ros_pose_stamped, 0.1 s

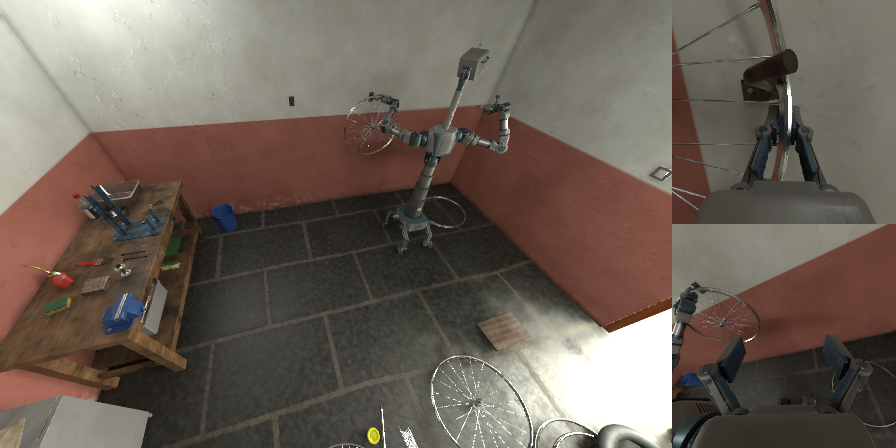R 154 -435 1450, 93 14 -35, 0 -93 -37, 96. L 777 263 1403, 91 41 6, 0 -14 99, 12. Base. Camera -1597 1391 2141, 67 -20 -71, -26 -97 3
right_pose: {position: {x: 0.1539, y: -0.4348, z: 1.4498}, orientation: {x: -0.814, y: 0.104, z: -0.550, w: 0.156}}
right_gripper: {position: 0.0960}
left_pose: {position: {x: 0.7769, y: 0.2631, z: 1.4029}, orientation: {x: 0.407, y: 0.551, z: 0.637, w: 0.355}}
left_gripper: {position: 0.0121}
base: {forward: 0.0000, left: 0.0000, turn_left: 0.000}

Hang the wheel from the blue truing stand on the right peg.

right_pose: {position: {x: 0.1516, y: -0.4352, z: 1.4496}, orientation: {x: -0.814, y: 0.104, z: -0.550, w: 0.157}}
left_pose: {position: {x: 0.7800, y: 0.2620, z: 1.3990}, orientation: {x: 0.413, y: 0.546, z: 0.641, w: 0.348}}
left_gripper: {position: 0.0000}
